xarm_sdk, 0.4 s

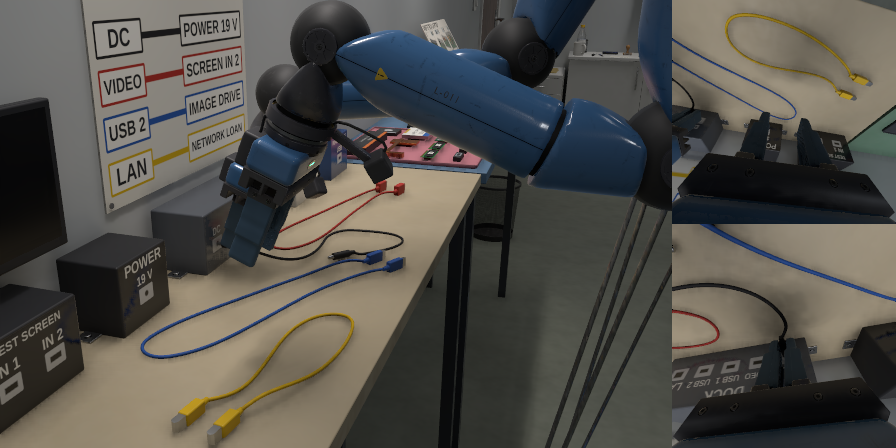R 595 30 49, 37 0 -93, 1 100 0, 10. L 464 240 132, 38 1 -92, -2 100 0, 40. Base. Camera 164 863 389, 30 -90 -33, -95 -32 0
right.set_servo_cartesian([594.8, 30.0, 49.1, 179.9, 21.6, 179.5])
right.set_gripper_position(86)
left.set_servo_cartesian([463.6, 240.1, 132.2, 179.9, 22.4, -178.6])
left.set_gripper_position(359)
base.move(0.0, 0.0, 0.0)

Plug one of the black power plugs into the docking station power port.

right.set_servo_cartesian([609.0, 29.6, 49.0, 180.3, 22.0, 179.7])
right.set_gripper_position(0)
left.set_servo_cartesian([463.9, 239.9, 132.0, 179.9, 22.4, -178.6])
base.move(-0.4, 0.0, 0.0)
